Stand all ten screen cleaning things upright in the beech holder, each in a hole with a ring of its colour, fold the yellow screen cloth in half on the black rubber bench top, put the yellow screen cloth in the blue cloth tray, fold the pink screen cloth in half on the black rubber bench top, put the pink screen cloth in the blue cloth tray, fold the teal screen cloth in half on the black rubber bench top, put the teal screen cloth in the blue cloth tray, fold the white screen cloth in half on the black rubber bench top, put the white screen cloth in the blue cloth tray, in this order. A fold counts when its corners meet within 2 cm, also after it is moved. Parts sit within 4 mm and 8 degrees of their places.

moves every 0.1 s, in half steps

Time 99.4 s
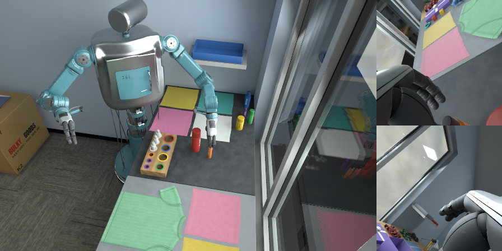C543 R377703441533567433530426440096t515488623i521606624m504606625e308722534 L529765502500600501483499599039t515480625i521426625m504427625e522726597

L515556505
L503558501500500500500
L498550501
L500538500
L500524500
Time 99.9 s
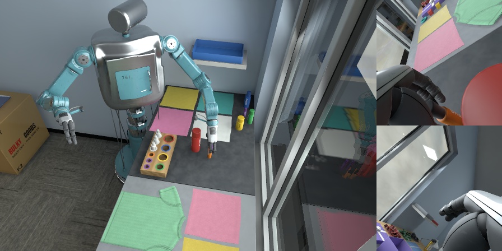C543 R377703440533567433530426440096t515488623i521606624m504606625e308722533 L531779502500600500484500599039t515480625i521426625m504427625e520729598

L497516499
hold
L500502500
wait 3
L500500500t500497500i500502500m500503500
Lt500495500i500504500m500505500
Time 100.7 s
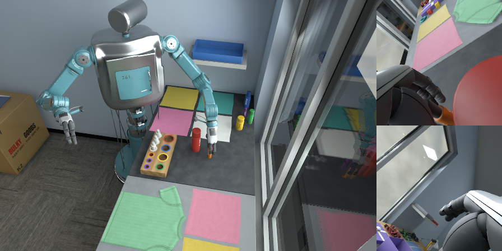C543 R377703440533567433530426440096t515488623i521606624m504606625e308722533 L530780502500600500484500599036t515479625i521427625m504428625e519730598

Lt500495500m500505500
Lt500495500i500504500m500505500
Lt500495500i500504500m500505500
Lt500496500m500505500
Lt500495500i500504500m500505500
